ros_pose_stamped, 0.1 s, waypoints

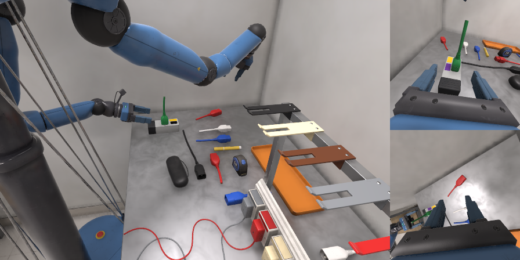R 710 -258 1060, 11 44 -89, 45 -82 -35, 48. L 422 22 894, 67 -67 -31, -71 -71 0, 82. Base. Camera -264 -654 1441, 71 43 -56, 53 -85 1
right_pose: {position: {x: 0.7102, y: -0.2585, z: 1.0604}, orientation: {x: -0.948, y: -0.216, z: -0.106, w: 0.206}}
right_gripper: {position: 0.0483}
left_pose: {position: {x: 0.4225, y: 0.0222, z: 0.8938}, orientation: {x: 0.747, y: -0.309, z: 0.543, w: 0.225}}
left_gripper: {position: 0.0820}
base: {forward: 0.0000, left: 0.0000, turn_left: 0.000}

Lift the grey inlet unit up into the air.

right_pose: {position: {x: 0.7104, y: -0.2585, z: 1.0450}, orientation: {x: -0.948, y: -0.218, z: -0.107, w: 0.206}}
left_pose: {position: {x: 0.4227, y: 0.0221, z: 0.8785}, orientation: {x: 0.745, y: -0.312, z: 0.544, w: 0.225}}
base: {forward: 0.0001, left: -0.0001, turn_left: 0.000}
